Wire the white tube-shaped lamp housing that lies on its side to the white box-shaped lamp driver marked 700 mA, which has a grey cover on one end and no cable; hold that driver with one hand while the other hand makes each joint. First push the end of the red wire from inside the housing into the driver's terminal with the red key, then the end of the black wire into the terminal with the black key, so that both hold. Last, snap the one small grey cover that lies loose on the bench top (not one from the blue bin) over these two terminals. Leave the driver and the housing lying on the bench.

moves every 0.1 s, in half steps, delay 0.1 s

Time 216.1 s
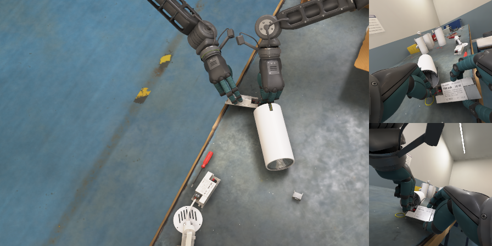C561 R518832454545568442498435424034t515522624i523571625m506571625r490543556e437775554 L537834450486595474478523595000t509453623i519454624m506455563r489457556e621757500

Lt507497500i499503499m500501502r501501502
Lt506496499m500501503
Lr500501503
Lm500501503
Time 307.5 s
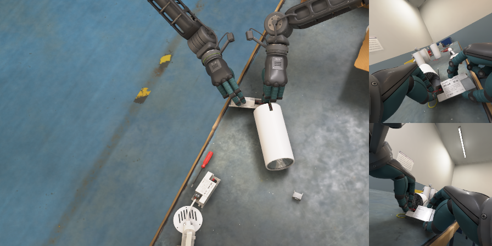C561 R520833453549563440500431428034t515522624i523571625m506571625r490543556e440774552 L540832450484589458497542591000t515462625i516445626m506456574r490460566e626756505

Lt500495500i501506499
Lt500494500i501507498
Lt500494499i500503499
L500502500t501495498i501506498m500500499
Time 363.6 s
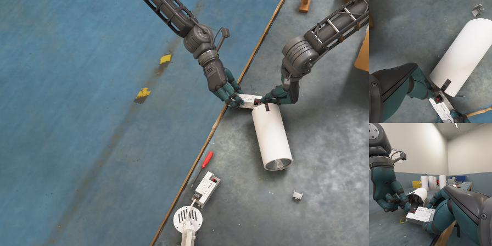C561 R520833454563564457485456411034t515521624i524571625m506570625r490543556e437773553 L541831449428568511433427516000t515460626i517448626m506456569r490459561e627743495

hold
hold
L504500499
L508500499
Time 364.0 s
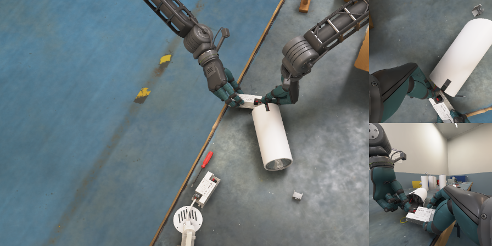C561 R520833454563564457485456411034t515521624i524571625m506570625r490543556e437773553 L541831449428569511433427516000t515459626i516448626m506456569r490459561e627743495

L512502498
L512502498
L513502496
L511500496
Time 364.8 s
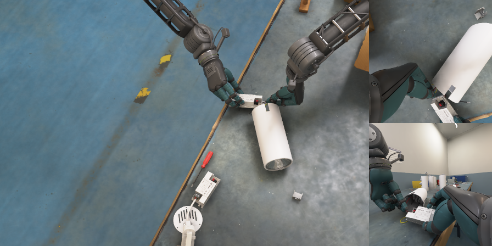C561 R520833454563564457484456411034t515521624i524571625m506570625r490543556e437773553 L544831448428569511433427516000t515459626i516448626m506456569r490459561e628742496

hold
hold
R500500500499498504500 L506502504503492509500
R499502498498496507500 L511504507504484520500
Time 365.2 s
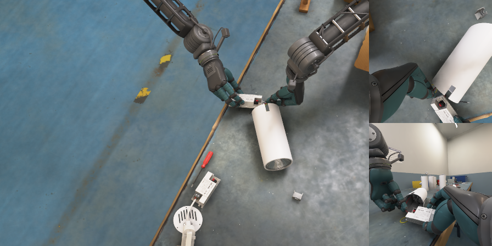C561 R520833454563565457485456411034t515521624i524571625m507570625r490543556e437773553 L544831449426567511435426515000t515459626i516448626m506456569r490459561e629741496

R501502497499494509500 L511508507506480523500
R501502497499494509500 L506510506505480521500
R499500496498496507500 L499512504504482520500
R497502499498496507500 L495510504504484520500
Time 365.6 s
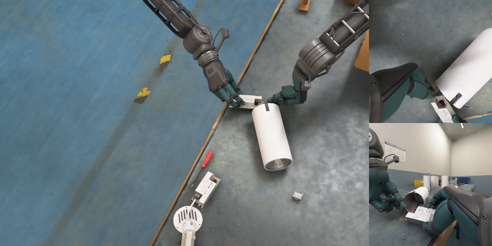C561 R520834453561568459491454411034t515521624i524571625m507571625r490543556e436772551 L545832450417555502445417503000t515459626i516448626m506456569r490459561e632740499

R500502500500496506500 L493510504503486516500m500500499
R502500499499498504500 L496508501502490512500r500500499
R500500500499498503500 L498506501502494506500
R500500500 Lt501491497
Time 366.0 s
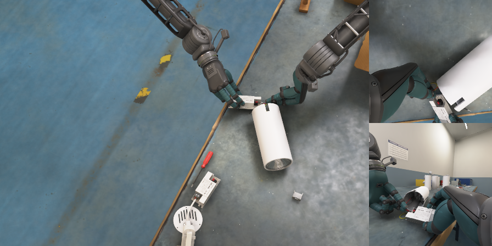C561 R520834453559570459494454412034t515521624i524571625m507571625r490543556e436771551 L544834450412548497452412498000t515459626i516448626m506456568r490459560e633740500

Li502508497
hold
Li501509497
Lm500500499
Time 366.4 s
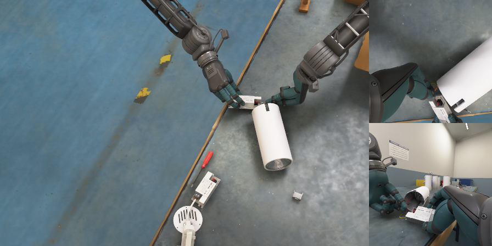C561 R520834453559570460495453412034t515521624i524571625m507571625r490543556e436771551 L544834450412548496452412498000t515458625i517447626m506456568r490459560e633741500

hold
Lt501491497r500499499
hold
R500500500
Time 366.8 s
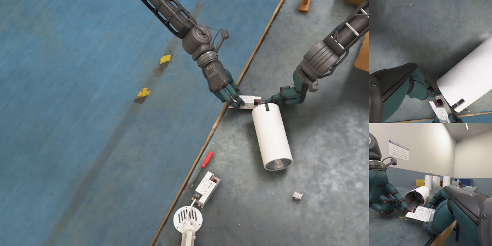C561 R520834453559570460495453412034t515521624i524571625m507571625r490543556e436771551 L544834450412548496452412498000t515459625i516448626m506456567r490458559e633741500

R500502500
L499498498
R500504500
R500506500 L501498497
L501498497
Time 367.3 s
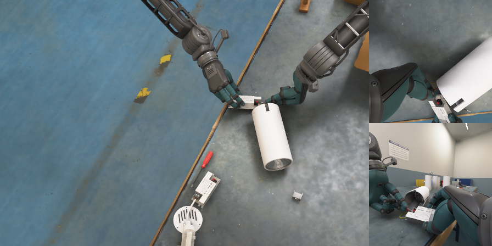C561 R520834453559570460495453412034t516522624i524571625m507571625r490543556e436771551 L544834450412548496452412498000t515459625i517448626m506456567r490458559e633741500

R501506502
Rt503530490i498483495m499487495
hold
hold
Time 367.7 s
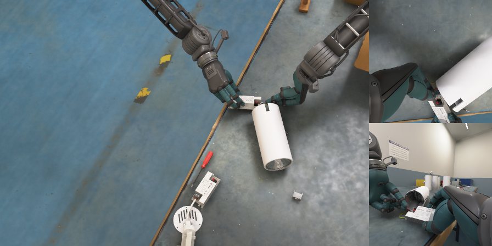C561 R520834453559570460495453412034t516522624i524572625m506571625r490543556e436772551 L544833449412548496452412498000t515459625i516448626m506456567r490458559e633741500

Rt503532489i498482495m500485494
hold
Ri498481495 L500500500501500502500
Rt502532489
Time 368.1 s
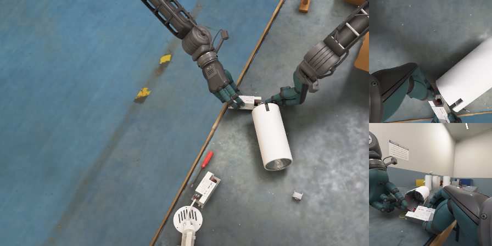C561 R519834453559570460495453412034t516523624i524572625m507571625r490543556e436772551 L544833449412548496452412498000t515459625i516448626m506456567r490458559e633741500

hold
hold
L501502502499496504500
L499502503501490508500
L499504504501486510500
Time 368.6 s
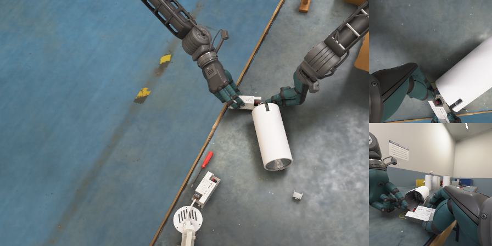C561 R519834453559570460495453412034t516523624i524572625m507571625r490543556e436772551 L544833449411545495455411497000t515459625i517448626m506456567r490458559e633741501

L497504505501486510500
Rt502531490i497482495 L497504505499488511500
L497502503499488511500
L499502503501492508500
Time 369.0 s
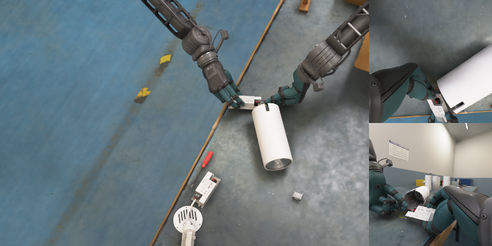C561 R519834453559570460495454412034t516523624i524572625m507571625r490543556e436772551 L543834450409539487462408492000t515459625i517448626m506456567r490458559e634741502

hold
hold
hold
hold
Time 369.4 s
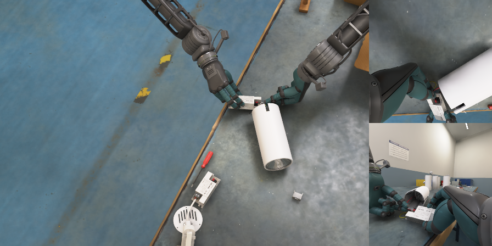C561 R520834453559570460495453412034t516523624i523572625m507571625r490543556e436772551 L543834450408537484464407491000t515459625i517448626m506456567r490458559e634741503

L501498504
L500498506
Rt501532489 L500500506
hold
L496500501
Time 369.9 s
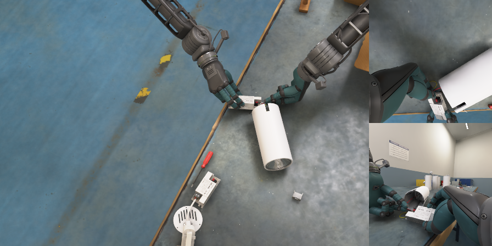C561 R520834453559570460495453412034t516523624i523572625m507571625r490543556e436772551 L543834451408537484464407491000t515459625i517448626m506456567r490458559e635740503

L494500502
L494500502
L496502501
hold
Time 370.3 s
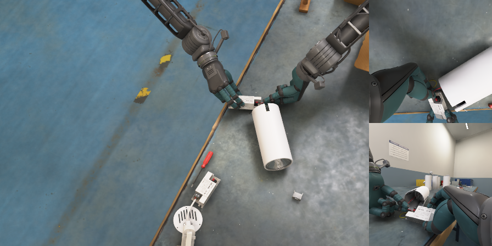C561 R520834453559570460495454412034t516523624i523572625m507571625r490543556e436772551 L542834451408537484464407491000t515459625i517448626m506456567r490458559e634741503

hold
hold
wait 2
L502500499
L506498498
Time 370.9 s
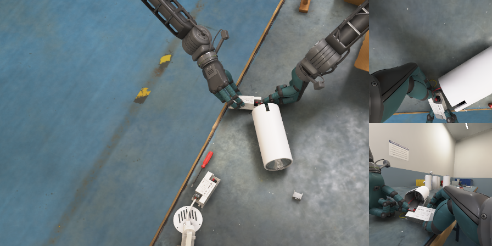C561 R520834453559570460495454412034t516523624i523572625m507571625r490543556e436772551 L542834451408537485464407491000t515459625i517448626m506456567r490458559e634741503

hold
L502500499
hold
L496500499
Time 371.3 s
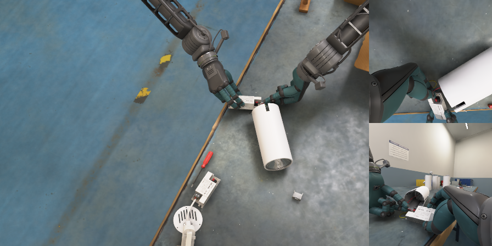C561 R520834453559570460495454412034t516523624i523572625m507571625r490543556e436772551 L543834450408537484464407491000t515459625i517448626m506456567r490458559e635741503

L496500499
hold
Rt500531489i499482495 L498502501
hold
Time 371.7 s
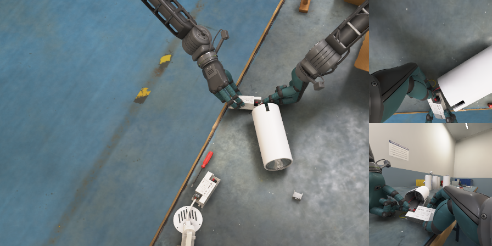C561 R520834453559570460495454412034t516523624i523572625m507571625r490543556e436772551 L542834450408537485464407491000t515459625i517448626m506456567r490458559e634741503

hold
hold
hold
L499498498499510490500
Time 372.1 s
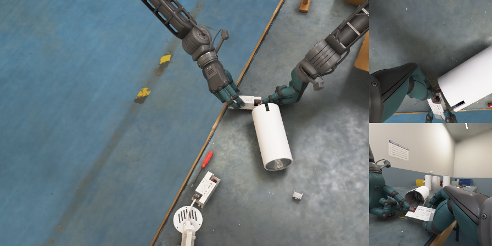C561 R520834453559570460494454412034t516523624i524572625m507571625r490543556e436772551 L542834450408537484464407491000t515459625i517448626m506456567r490458559e634741503

L498496494496522480500
L495494491494528475500
L496494493494528475500
L496494495494526475500
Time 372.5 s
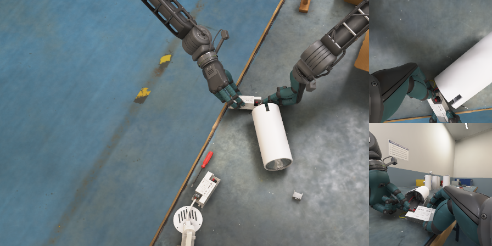C561 R520834453559570460494454412034t516523624i524572625m507571625r490543556e436772551 L541834449413550498450413502000t515459625i517448626m506456567r490458559e631742500

L496496495494524477500
L497498497497516484500
hold
L500500500
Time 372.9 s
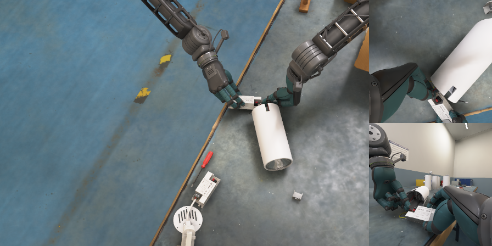C561 R520834453559570460494454412034t516523624i524572625m507571625r490543556e436772551 L541833449420559506442419510000t515459625i517448626m506456567r490458559e629743498

hold
hold
hold
L499502503
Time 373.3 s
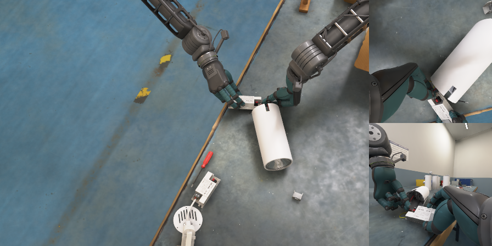C561 R520834453559570460494454412034t516523624i524572625m507571625r490543556e436772551 L541833449420559506442419510000t515459625i517448626m506456567r490458559e629743497

hold
L499502503t501494498i501505498m500500501r500501501
Lt500501499i500497500m500500505r500502504
Lt500506499i499493500m500500506r500501506
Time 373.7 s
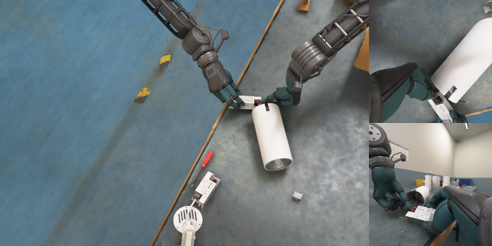C561 R520834453559570460494454412034t516523624i524572625m507571625r490543556e436772551 L541833449420559506442419510000t515459625i517448626m506456568r490459560e629743498

L500502500t500508499i499492500m500500506
Lt500508500i499493500r500500504
Lt500503500i499497500
Li500499500
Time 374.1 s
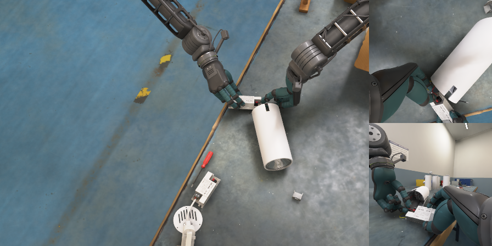C561 R520834453559570460494454412034t516523624i524572625m507571625r490543556e436772551 L541834449420559506442419510003t515467624i516440625m506456574r490459566e629743498

hold
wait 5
L499498503499496490500
L497494503497490480500e489500487
L493492504497486473500
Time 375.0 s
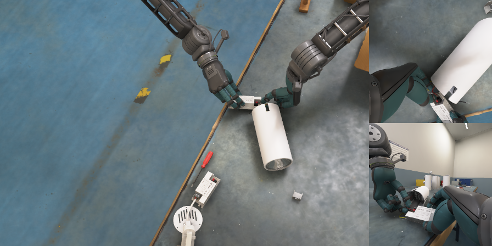C561 R520834453559570460494454412034t516523624i524572625m507571625r490543556e436772551 L541834449422562505438422509003t515466624i516440625m506456574r490460566e628743497

L494494502498486475500
L497496503499490484500
hold
hold
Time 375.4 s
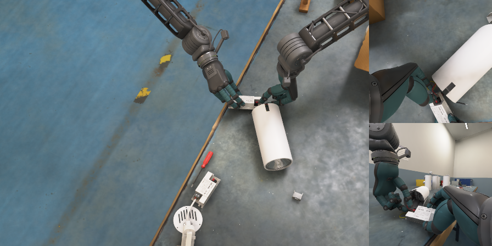C561 R520834453559570460494454412034t516523624i524572625m507571625r490543556e436772551 L541833450431573498427432505003t515466624i516440625m506456574r490460566e626744495

hold
hold
Rt501531490m498484494 L501502497
Lt500495500i500505500
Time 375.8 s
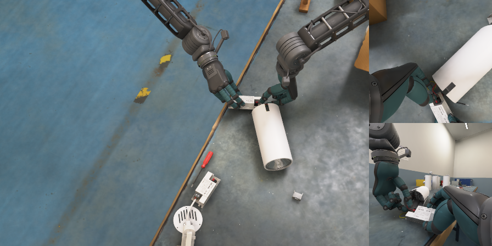C561 R520834453559570460494454412034t516523624i524572625m507571625r490543556e436772551 L541833450432573498427432505003t515466624i516440625m506456574r490460566e626745495

L502502499
Lt500495500i500505500
Lt500495500i501506500
Lt500496500i501505500
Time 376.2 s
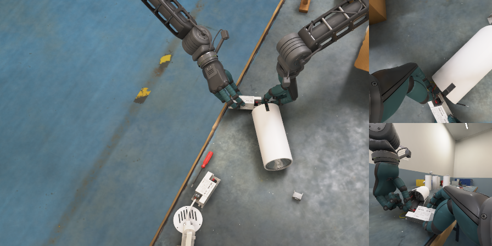C561 R520834453559570460495454412034t516523624i524572625m506571625r490543556e436772551 L541833449431573498427432505000t515461624i516445626m506456574r490460566e626745495

Lt500495500i501506499
Rt501530490 Lt500494500i501506498
hold
Lt500495498i501506498r500500499
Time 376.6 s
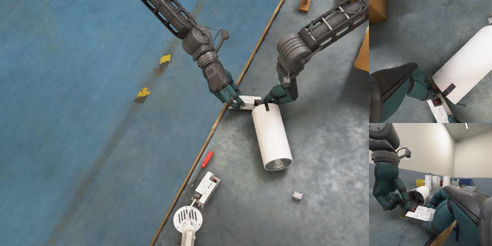C561 R520834453559570460495454412034t516523624i524572625m506571625r490543556e436772551 L541833449431573498427432505000t515458626i517448626m506456574r490460566e626745495

Li501507498m500500497r500500497
Lt500494497i501509497
Lt500493498m500500497r500500497
Lm500500497r500500497
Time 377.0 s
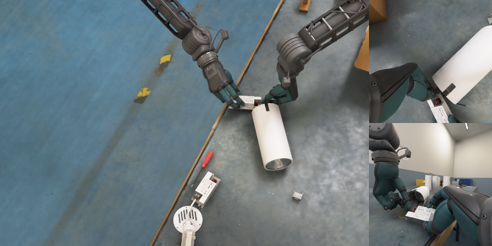C561 R520834453559570460495454412034t516523624i524572625m506571625r490543556e436772551 L541833449431573498427432505000t515459625i517449625m506456572r490460564e626745495

Lm500500497
Lr500499498
hold
L502502499502502506500
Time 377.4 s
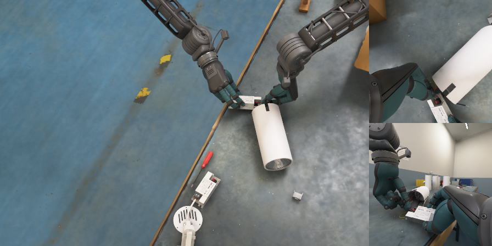C561 R520834453559570460495454412034t516523624i524572625m506571625r490543556e436772551 L541833449431573498427432505000t515458625i517449626m506456568r490459561e626745495

L508504499503508516500
L513506500503510522500
L513508500502512525500
L508508499503512527500
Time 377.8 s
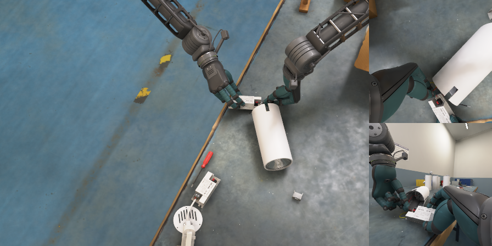C561 R520834453559570460495454412034t516523624i524572625m506571625r490543556e436772551 L542834449423563504437423508000t515458625i517449626m506456568r490459561e629743497

L506506500503512527500
L504504499503510520500
L500502500502506512500
hold
